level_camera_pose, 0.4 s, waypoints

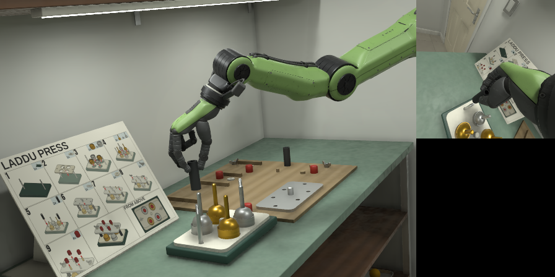R -62 307 1201, 0 100 0, -100 0 -9, 13, tips 15 33 124, 24 60 125, 6 61 125, -10 43 56. Base. Camera 521, -2 21 98, 100 10 0
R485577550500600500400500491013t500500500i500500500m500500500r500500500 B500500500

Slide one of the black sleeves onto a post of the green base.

R484581552499600500400499493000t502517494i498491497m500490496
